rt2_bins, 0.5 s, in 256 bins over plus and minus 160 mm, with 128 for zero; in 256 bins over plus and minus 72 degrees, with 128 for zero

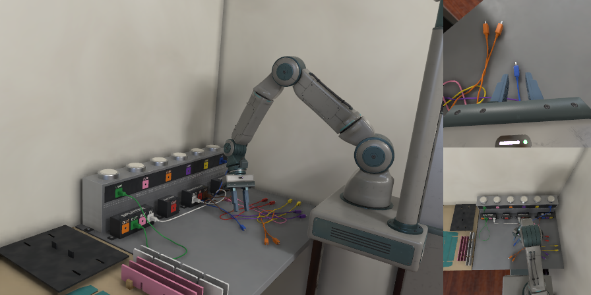R 450 125 72, -40 30 -86, 60 80 1, 30. Camera -154 1229 573, 53 -82 -22, -83 -55 8

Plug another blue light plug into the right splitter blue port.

0 126 129 125 128 128 128 186
